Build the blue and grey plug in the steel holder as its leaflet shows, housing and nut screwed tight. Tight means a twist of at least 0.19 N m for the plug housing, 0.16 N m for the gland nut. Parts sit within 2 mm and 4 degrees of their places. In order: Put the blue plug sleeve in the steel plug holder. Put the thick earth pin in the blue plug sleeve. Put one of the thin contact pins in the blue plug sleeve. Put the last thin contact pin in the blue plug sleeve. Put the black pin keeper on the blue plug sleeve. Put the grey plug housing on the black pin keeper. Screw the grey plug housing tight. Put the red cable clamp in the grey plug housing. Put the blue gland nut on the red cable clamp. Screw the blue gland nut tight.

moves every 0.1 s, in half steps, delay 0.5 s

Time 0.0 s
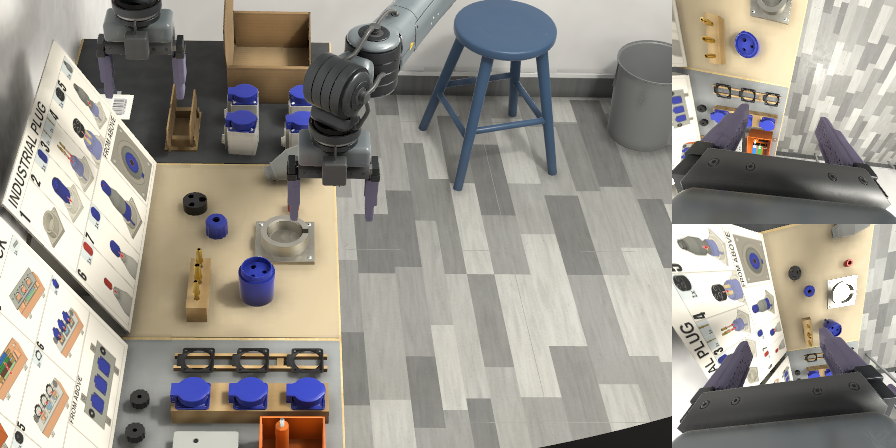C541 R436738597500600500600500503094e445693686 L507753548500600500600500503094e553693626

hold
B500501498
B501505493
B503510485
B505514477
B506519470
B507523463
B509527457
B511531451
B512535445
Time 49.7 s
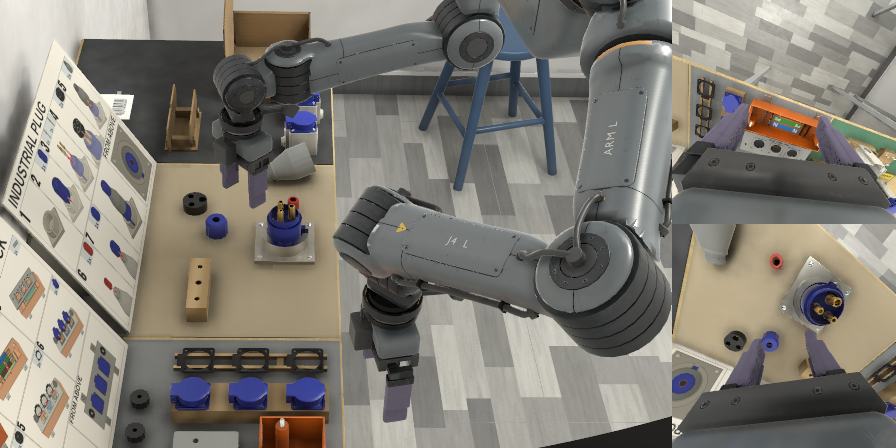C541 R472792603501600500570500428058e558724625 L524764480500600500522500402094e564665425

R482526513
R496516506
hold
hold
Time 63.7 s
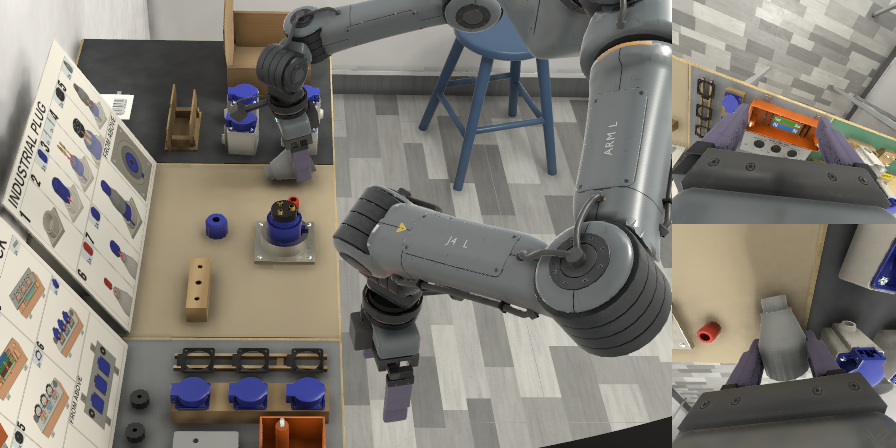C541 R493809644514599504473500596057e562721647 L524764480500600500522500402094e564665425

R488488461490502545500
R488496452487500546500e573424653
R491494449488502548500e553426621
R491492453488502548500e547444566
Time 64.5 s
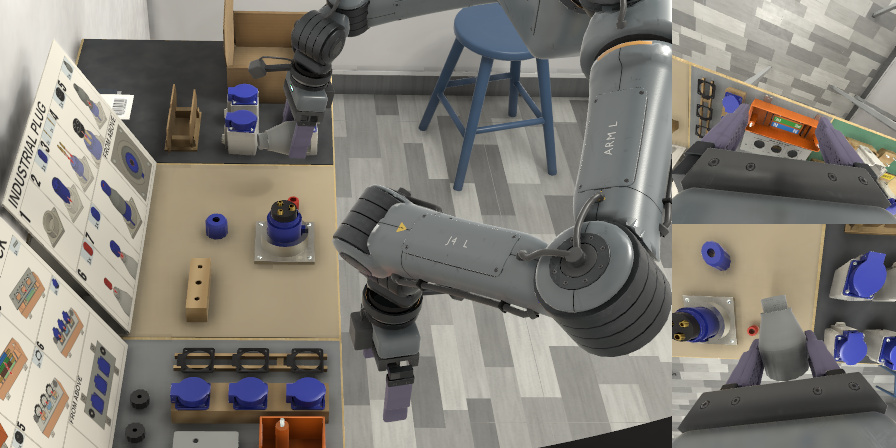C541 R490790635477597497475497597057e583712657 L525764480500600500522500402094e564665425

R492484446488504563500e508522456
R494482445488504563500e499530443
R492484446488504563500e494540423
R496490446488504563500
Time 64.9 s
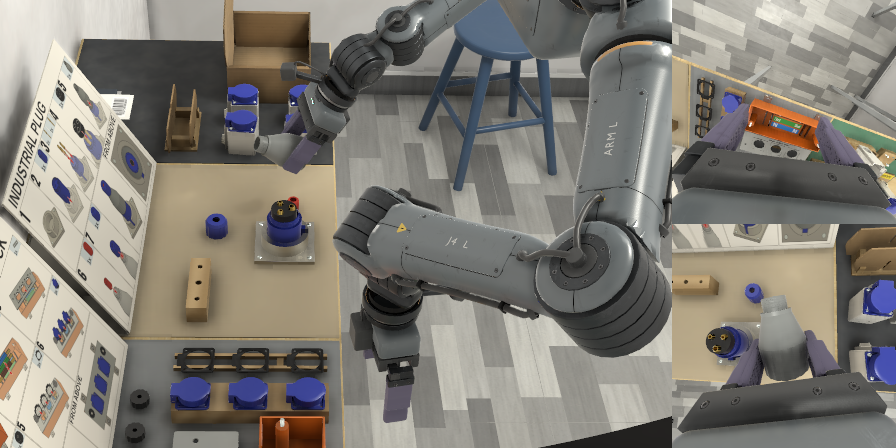C541 R488788623442581490479497598057e591703668 L525764480500600500522500402094e564665425

R497494448489504561500
R498498450488504559500
R498506459490502545500
R500516473495500527500
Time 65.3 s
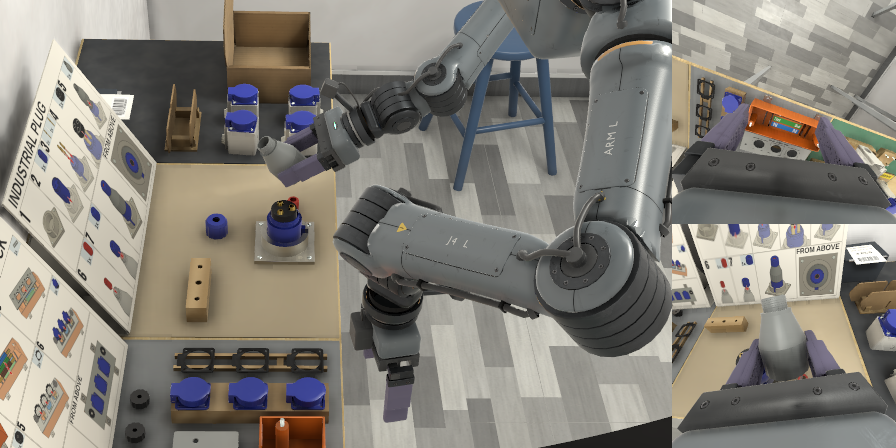C541 R485785612411543487484497599057e593707659 L524764480500600500522500402094e564665425

R502514490497500512500
R501506497
hold
hold
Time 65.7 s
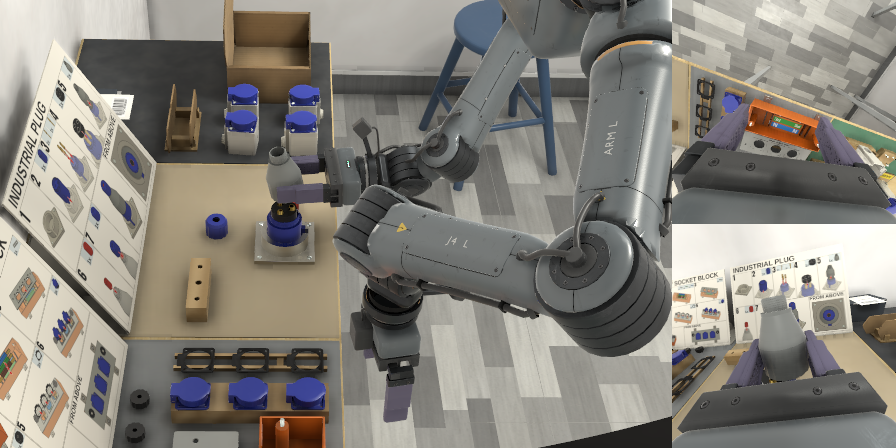C541 R485783601401497488488499599057e586718635 L525764480500600500522500402094e564665425

hold
hold
hold
R501514502501500502500
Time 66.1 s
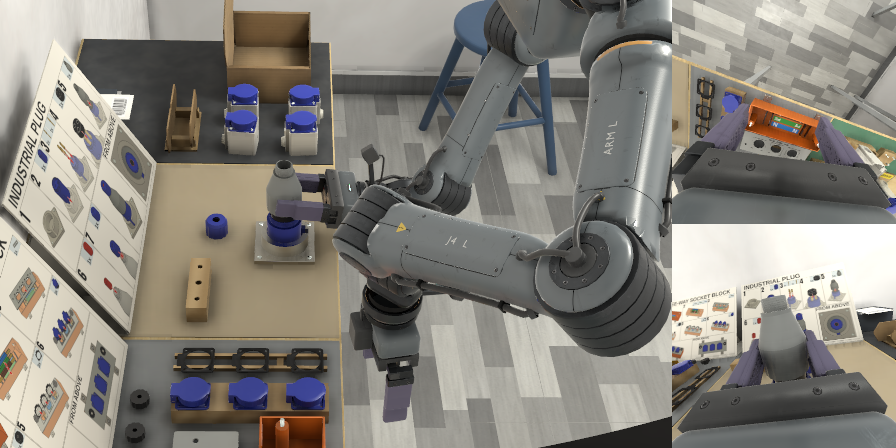C541 R485786597402484488488500599057e579721623 L524764480500600500522500402094e564665425

R499524503501502502500
R497520499
R499512498
R501508502
R501506502
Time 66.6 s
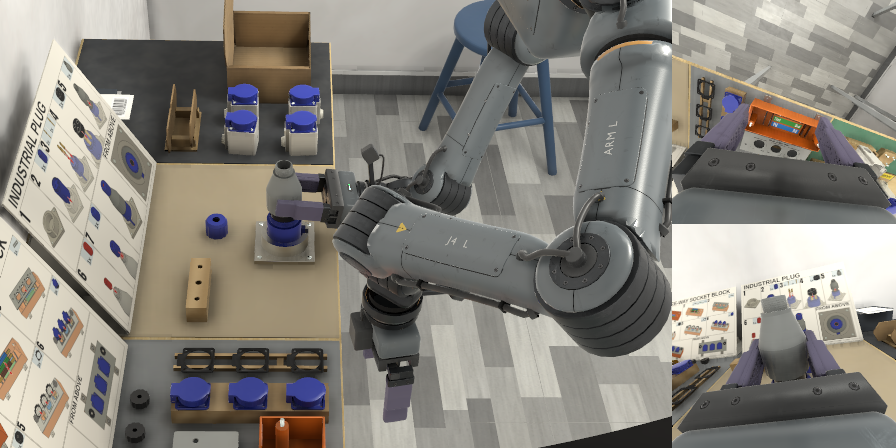C541 R485786597402484488488500599057e579721623 L525764480500600500522500402094e564665425

hold
hold
hold
R500500500500500500500
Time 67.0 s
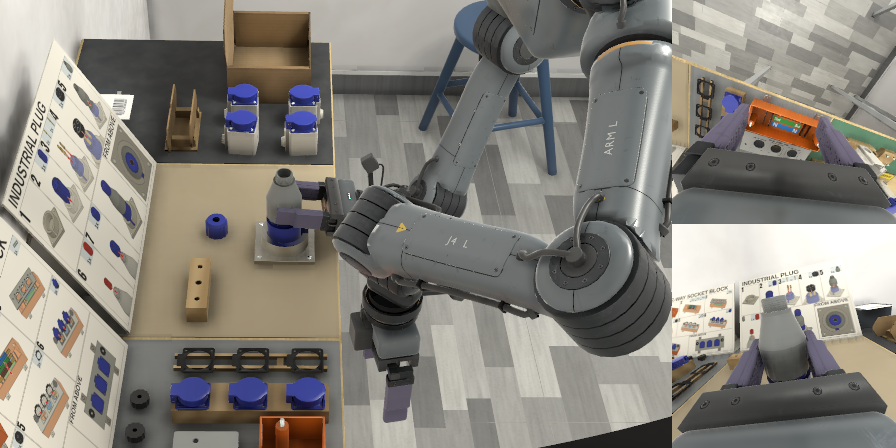C541 R485790597402484489489500599057e574722619 L525764480500600500522500402094e564665425

hold
hold
hold
R500500500500500500519
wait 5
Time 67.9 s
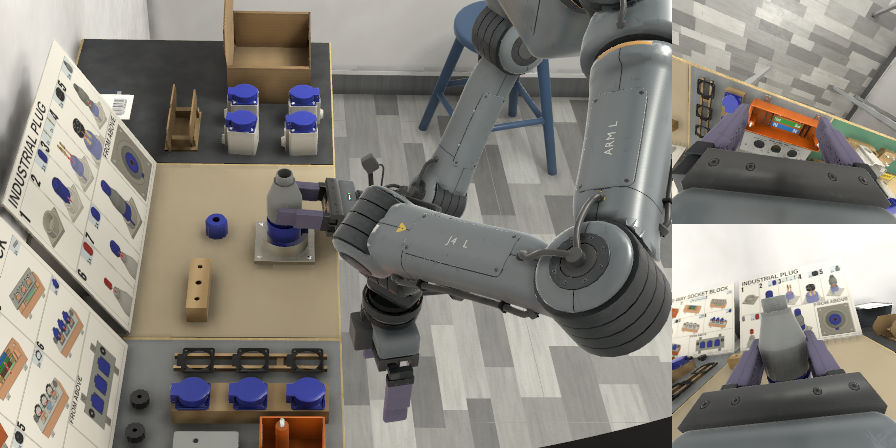C541 R485790597402484489489501599057e574722618 L524764480500600500522500402094e564665425

hold
hold
R498502501502500490494
R496504500503500479500
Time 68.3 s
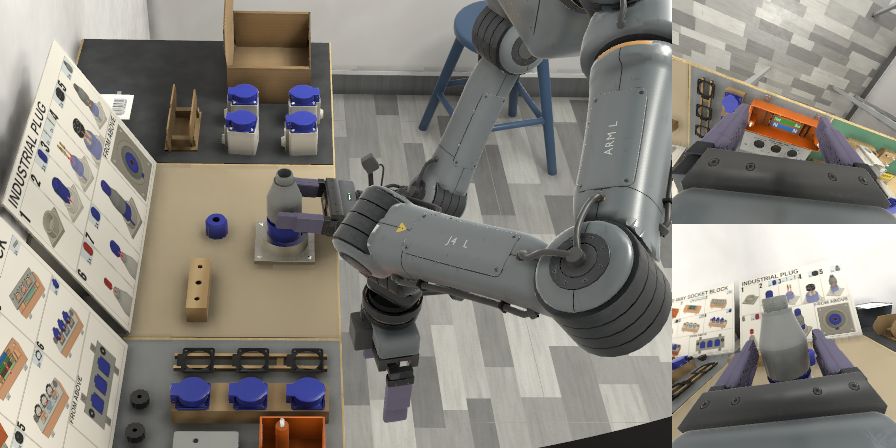C541 R485790597402484489489501599076e574722618 L524764480500600500522500402094e564665425

R497506504504500467500
R498506501505500455500
R499506498507500446500
R501506497507500441500
R502506499506500439500
R502504499506500439500e495484560
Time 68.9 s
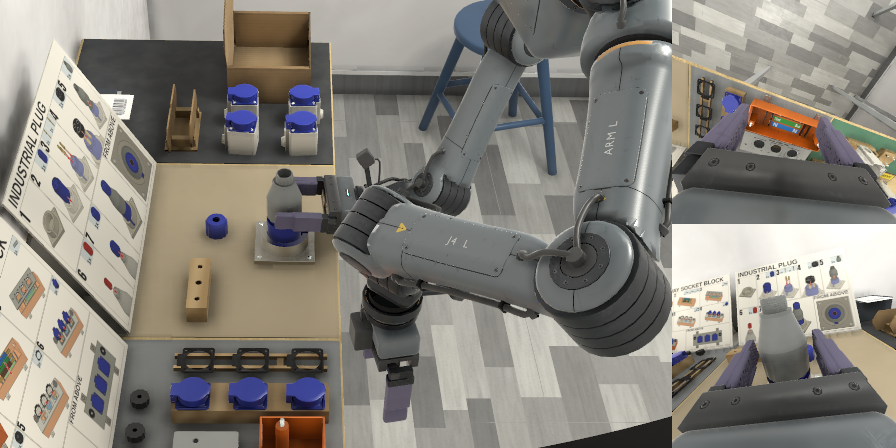C541 R484791598401495489489500599076e578721623 L525764480500600500522500402094e564665425

R504504500506500439500e462492565
R504504500506500439500e438498565
R507504501507500437500e422498560
R509502500507500437500e421498544
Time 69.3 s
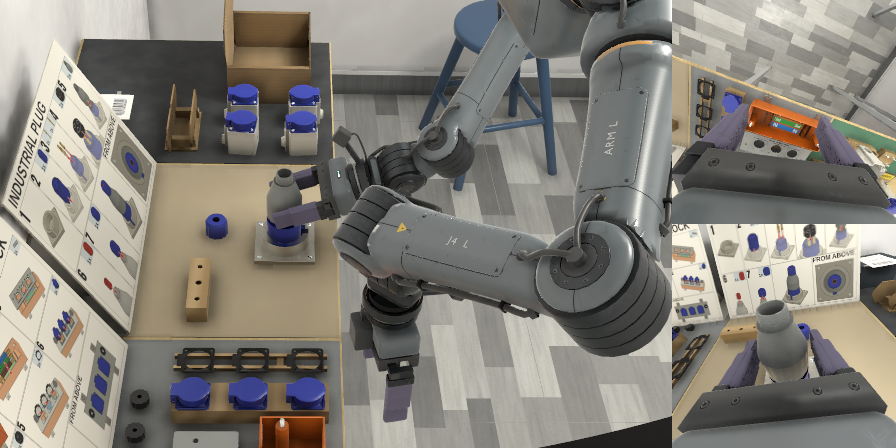C541 R484792597407536490489500599070e587716642 L525764480500600500522500402094e565665425

R508498503508500438500
R508498503508502438500
R508496503506502444500
R508496503505502451500
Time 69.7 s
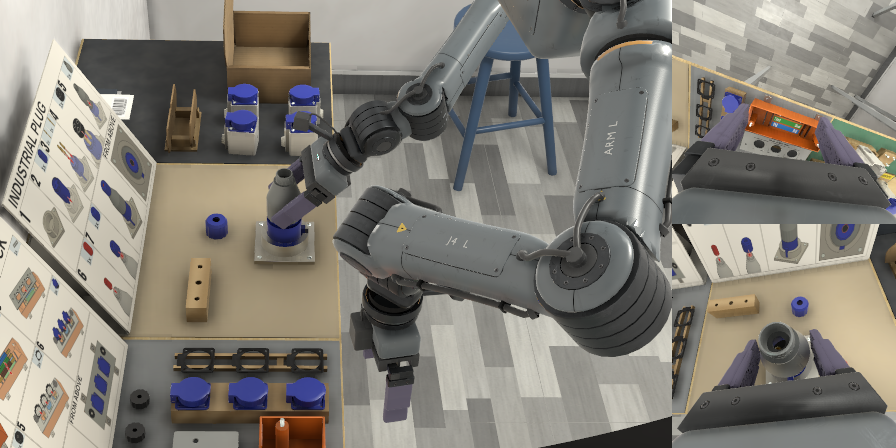C541 R485793597433574492489500599070e580714656 L525764480500600500522500402094e565665425

R511498504505500460500
R509498500503498470500
R504500500501484484500
R500500500500466496500
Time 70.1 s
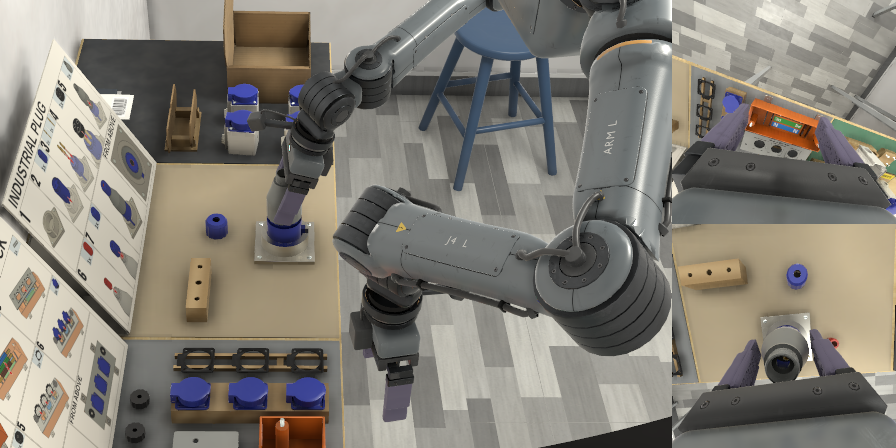C541 R487792597473596498489499599070e570716656 L524764480500600500522500402094e564665425

R500502500502458499500e485504505
R500502500500462500500
R500500500500478500500e488502503
R502500499500492500500
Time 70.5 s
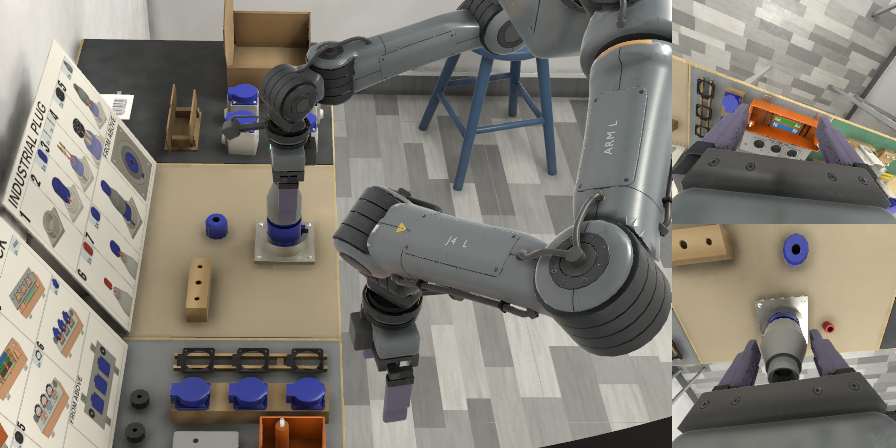C541 R489791598499600500487500599070e572722633 L524764480500600500522500402094e564665425

hold
R500500500
hold
hold
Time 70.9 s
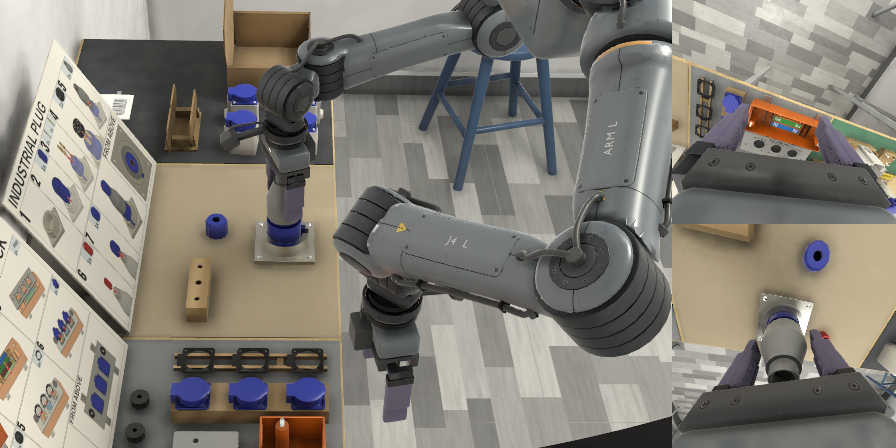C541 R489792598500600500459500591070e569722632 L524764480500600500522500402094e564665425

hold
R500500500500500500460
R500500500500500500460
R500500500500500500460
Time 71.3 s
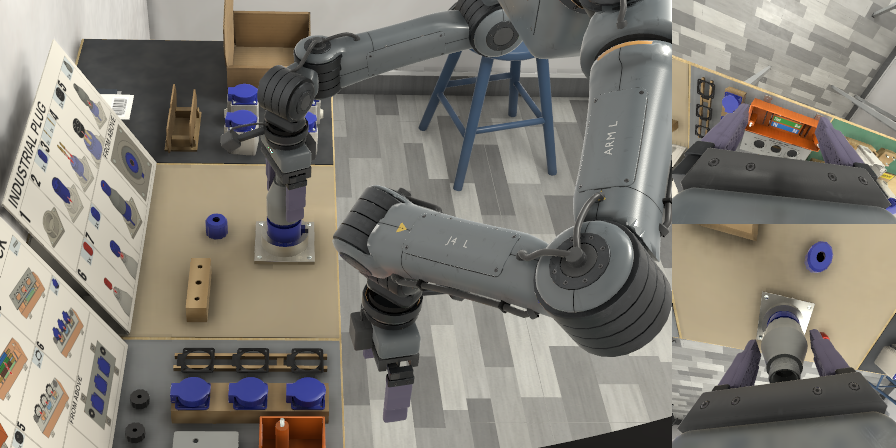C541 R489792598500600500458499591070e568722633 L524764480500600500522500402094e564665425

R500500500500500500460
R500500500500500500490
R500500500500500500490
R500500500500514500490
R500500500500536500500
R500500500500562500500
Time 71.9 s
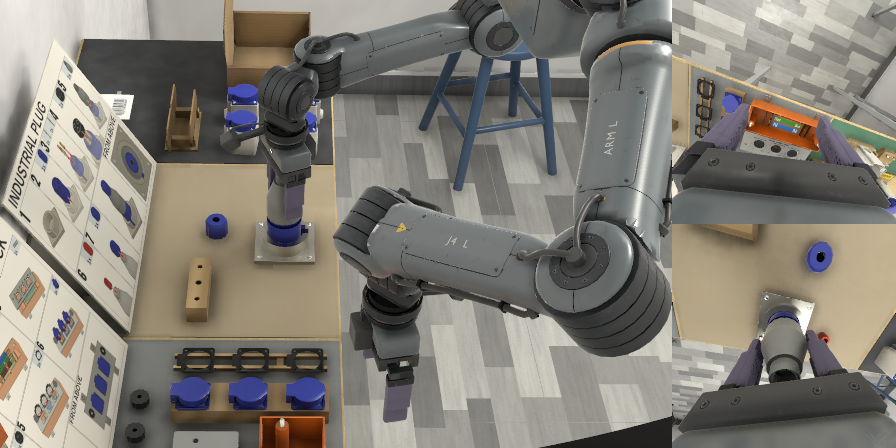C541 R489792598500600500458500591058e568722632 L524764480500600500522500402094e564665425

R500500500500586500500
R500500500500600500500
R500500500500602500500
R500500500500602500500
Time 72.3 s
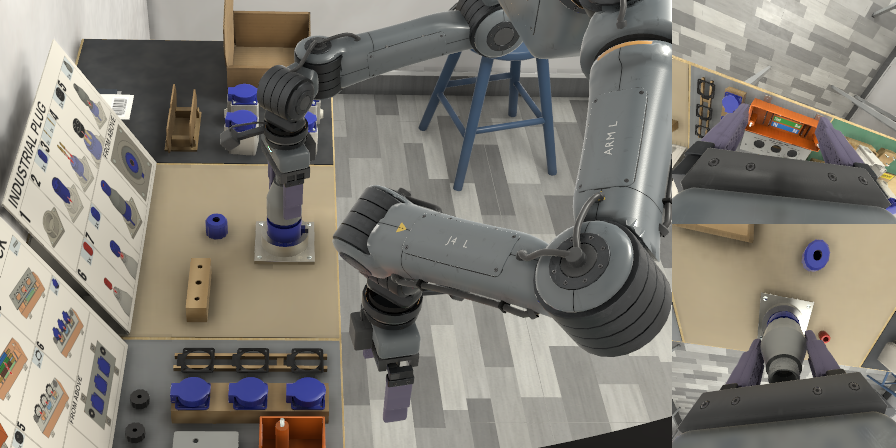C541 R489792598500600500462500592057e568722632 L524764480500600500522500402094e564665425

R500500500500604500500
R500500500500604500500
R500500500500602500500
R500500500500602500500
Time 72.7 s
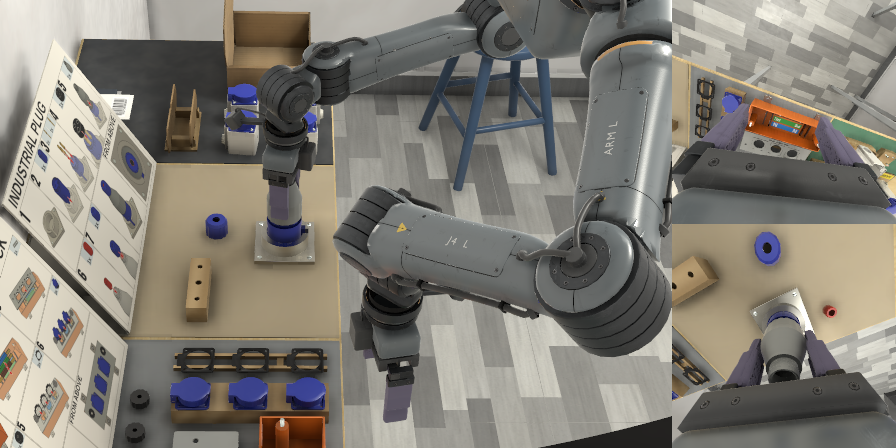C541 R489792598500600500532500595057e571722632 L525764480500600500522500402094e564665425

R500500500500602500500
R501500502500604500500
R500500500500604500500
R500500500500602500500e489502477
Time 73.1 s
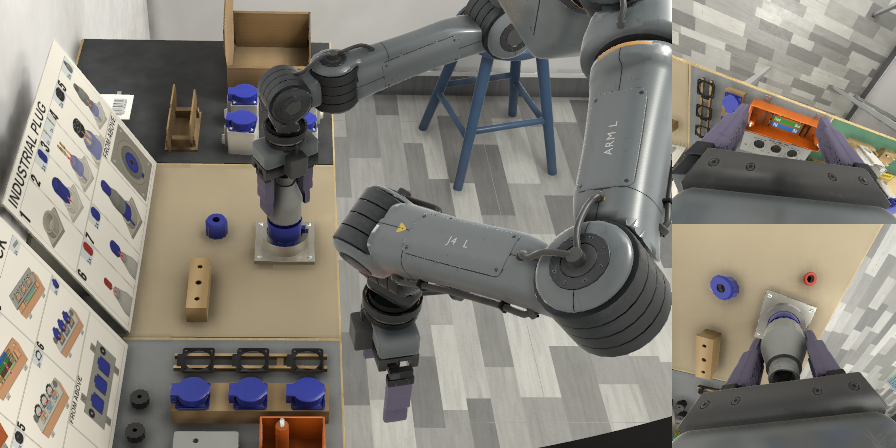C541 R489792598500600500590500544057e572722631 L524764480500600500522500402094e564665425

R500500500500602500500
R500500500500604500500
R500500500500604500500
R500500500500602500500
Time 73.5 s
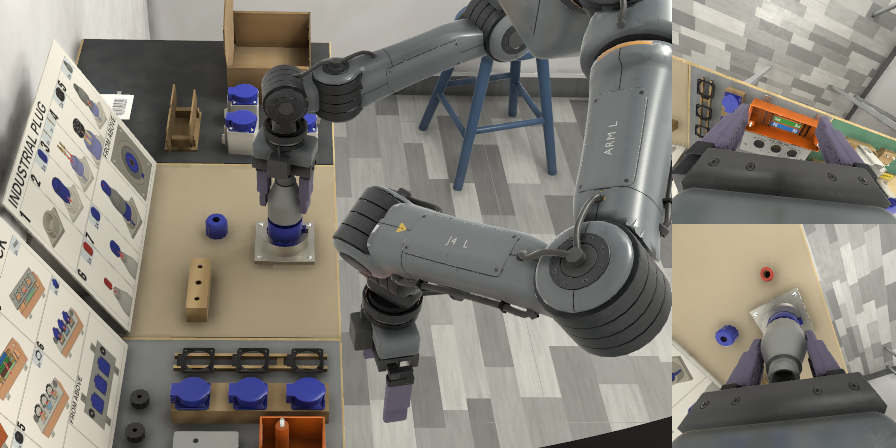C541 R489792598500600500594500467057e572722629 L524764480500600500522500402094e564665425

R500500500497602499500
R500500500498602501500
R502500499500602500500e489500468
R502500499500604500500e492500488
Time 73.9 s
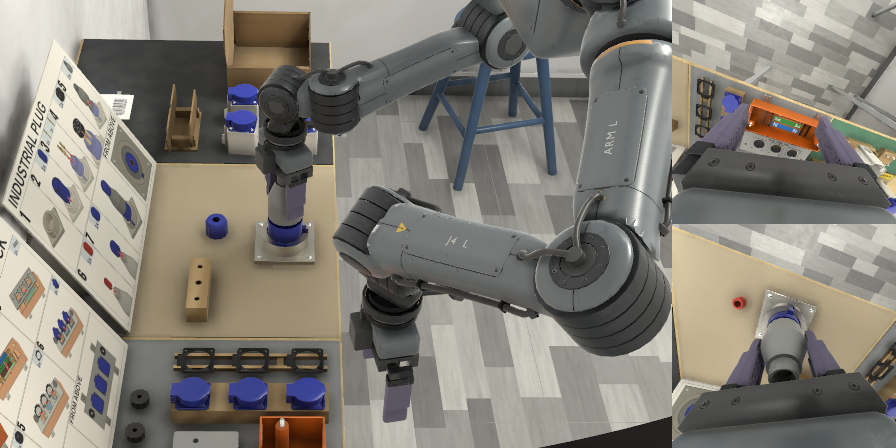C541 R489792598500600500542500409057e569723624 L524764480500600500522500402094e564665425

R500500500499604498500e497500499
R500500500499602498500e498498501
R499500498500602500500e499500503
R501500497500604500500e500502504
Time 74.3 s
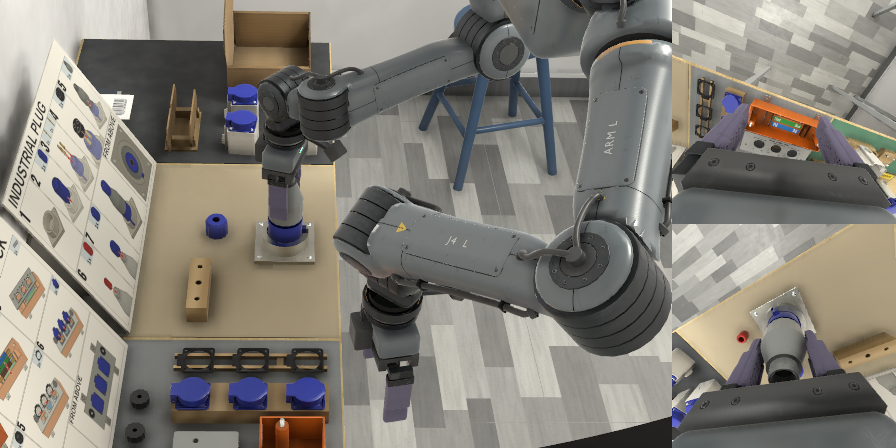C541 R489792598500600500465500406057e567722616 L524764480500600500522500402094e564665425

R500500500500604500500e501500502
R500500500500604500500e500500500
R499500498500604500500e500500500
R499500498500604500500e500500500
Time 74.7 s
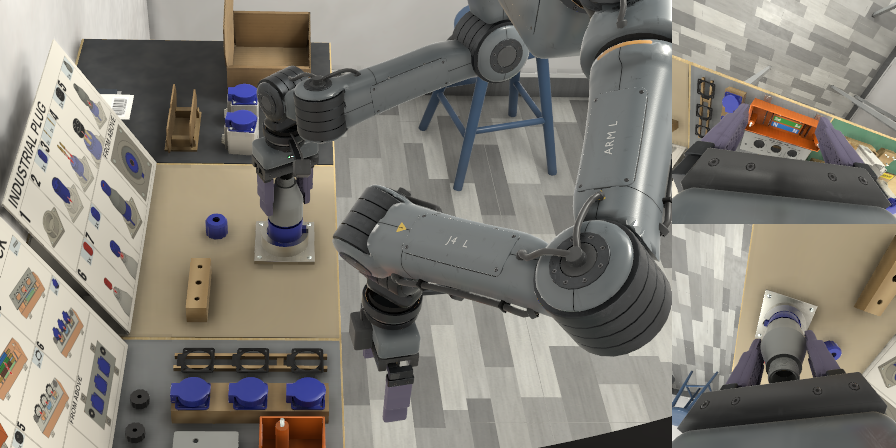C541 R489792598500600500409500459057e566722614 L524764480500600500522500402094e564665425

R499500498498604501500e502500499
R499500498498592501500e503500501
R500500500500574500500e499500498
R500498500500550500500
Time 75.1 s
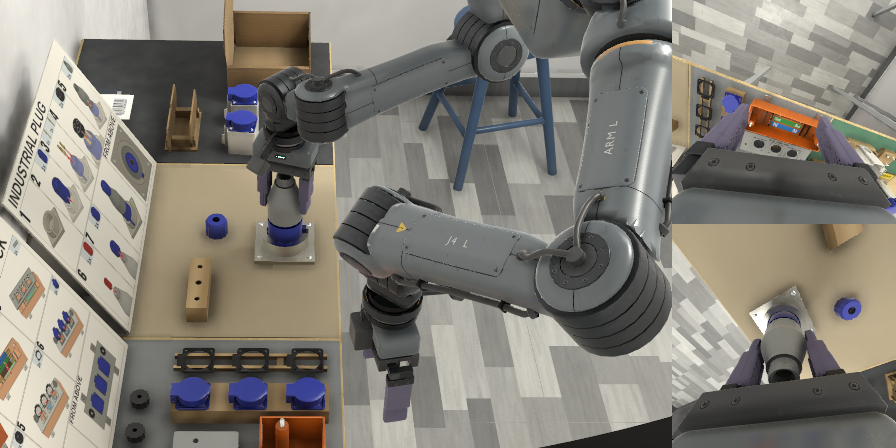C541 R489792598500600500404500527057e566722614 L524764480500600500522500402094e564665425

hold
Re500500504
R499500498
hold
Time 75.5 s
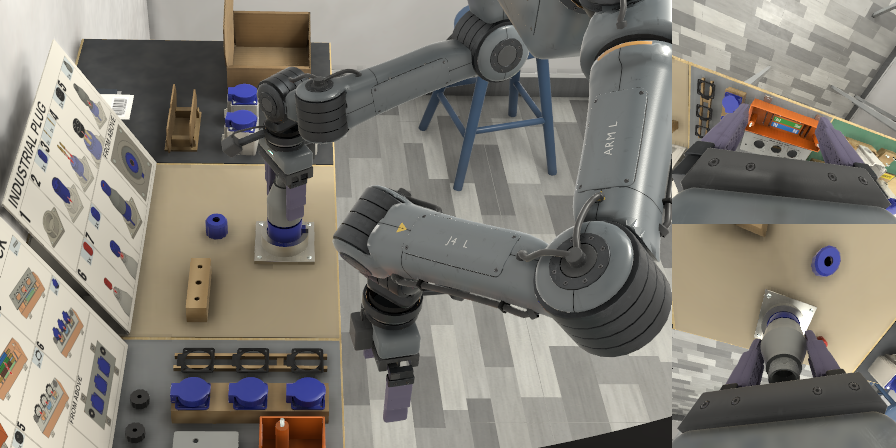C541 R489793598500600500449500586057e566723614 L525764480500600500522500402094e564665425

hold
R500498500500502500513
hold
hold
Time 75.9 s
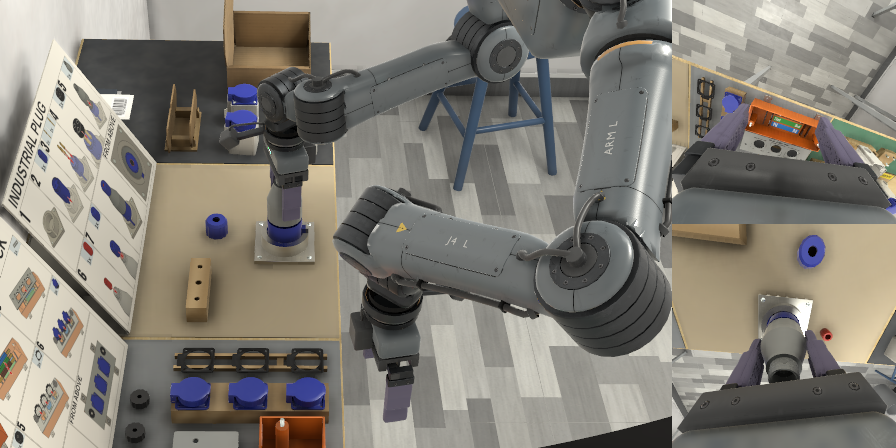C541 R489792598500600500469500595057e566722614 L525764480500600500522500402094e564665425

hold
hold
hold
R500500500500490500500
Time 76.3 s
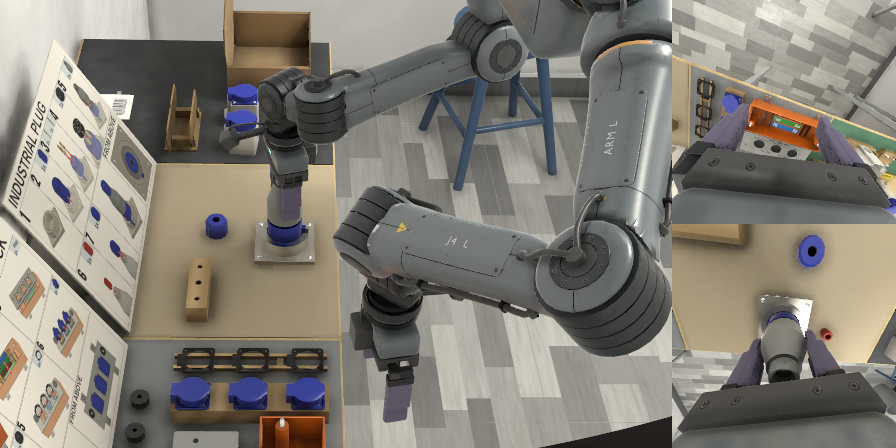C541 R489792598500600501470499595057e566722614 L525764480500600500522500402094e564665425

R500500500500468500500
R500502500500442500500
R501502502500418500500
R500500500499404498500
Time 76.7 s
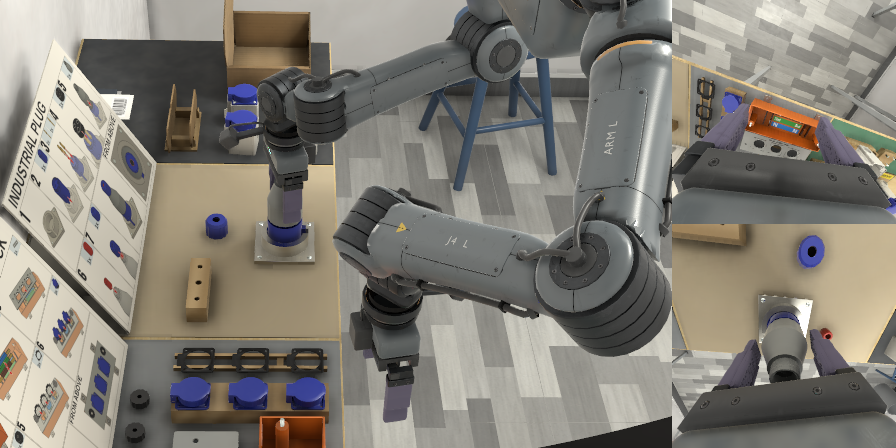C541 R489792598500600500470500595070e566722614 L524764480500600500522500402094e564665425

R500498500499398498500
R500498500498396501500
R502500499498396501500
R500500500498398501500
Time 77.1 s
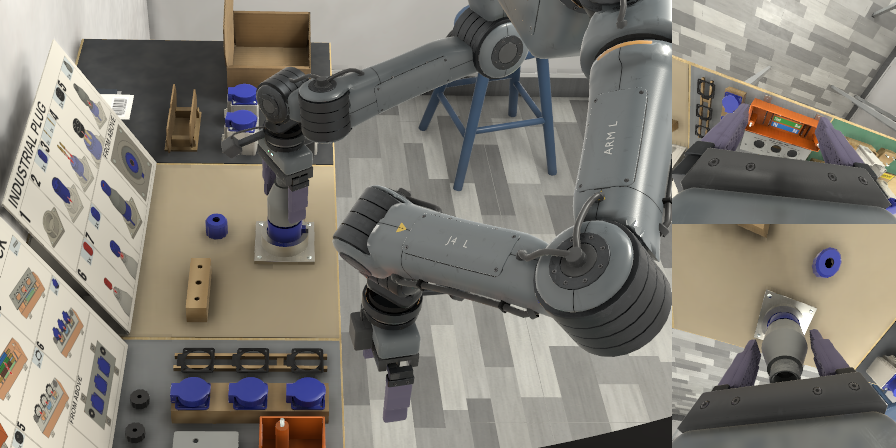C541 R489793598500600500441500581070e566723617 L524764480500600500522500402094e564665425

R498500501500398500500
R500500500500398500500
R500500500500398500500
R500500500498398501500
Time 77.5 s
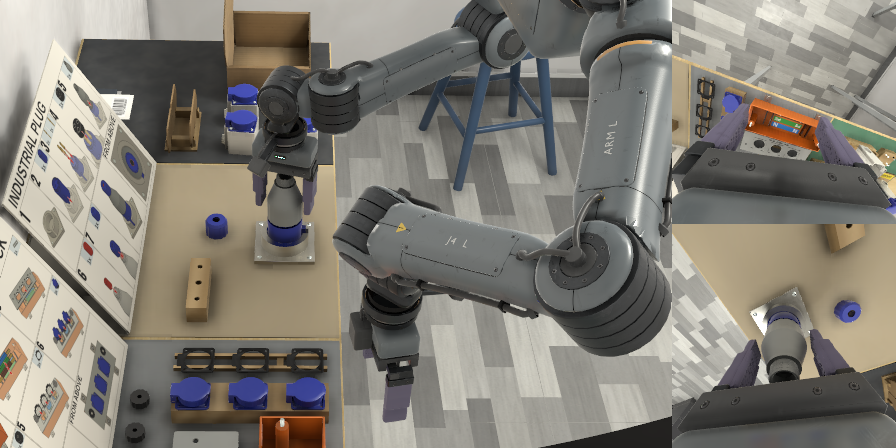C541 R489792598500600500401500515070e569723624 L524764480500600500522500402094e564665425

R500500500498398501500
R502500499500396500500
R500500500500396500500
R498500501500398500500
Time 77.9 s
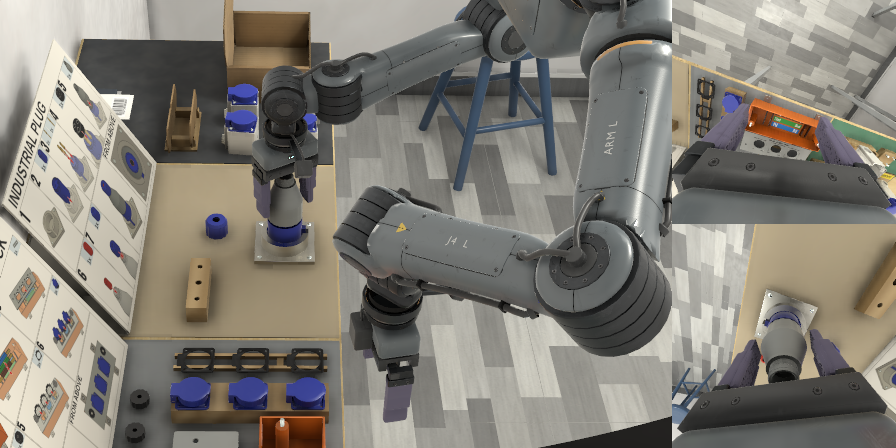C541 R489792598500600500420500440070e571722628 L524764480500600500522500402094e564665425

R499500498500398500500
R500500500500398500500
R500500500500396500500
R500500500499396498500
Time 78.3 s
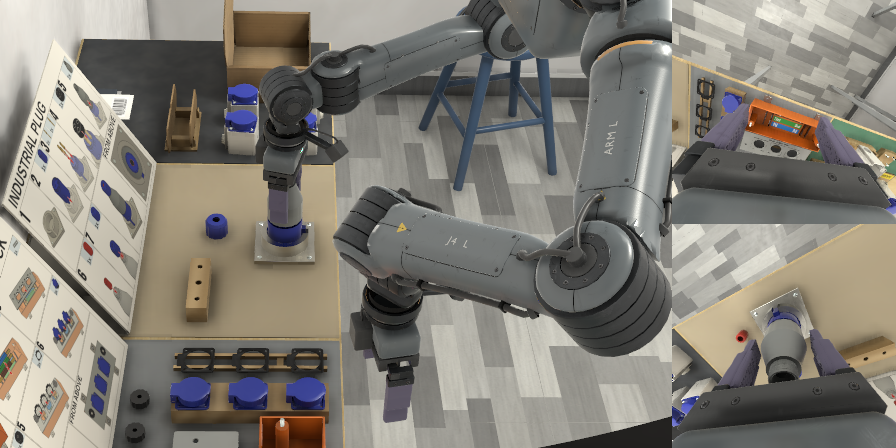C541 R489792598500600500488500401070e572722630 L525764480500600500522500402094e564665425

R500500500500398500500
R499500498500398500500e471504509
R500500500500398500500
R498500501500398500500
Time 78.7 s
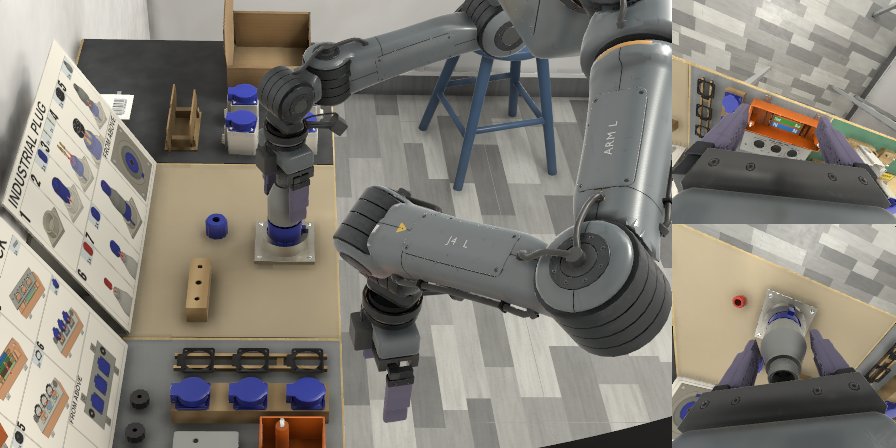C541 R489792598500600500562500422070e571722632 L524764480500600500522500402094e564665425

R502500499500398500500
R500500500500398500500
R500500500501398497500e465498515
R500500500501398497500e478498506
